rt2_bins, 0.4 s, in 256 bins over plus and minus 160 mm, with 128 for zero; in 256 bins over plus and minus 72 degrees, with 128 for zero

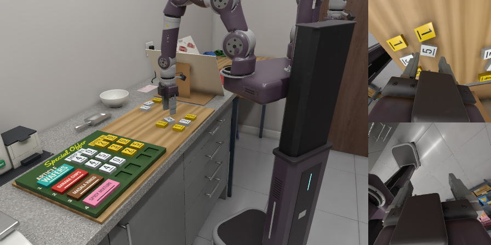R 99 -436 1221, 0 1 -100, 0 -100 -1, 94. L 318 344 983, 0 0 -100, 100 1 0, 52. Base. Camera -715 901 1493, 76 -47 -44, -53 -85 -2

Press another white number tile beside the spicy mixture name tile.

0 126 131 129 128 128 128 0 126 131 128 128 128 128 114 128 128 128
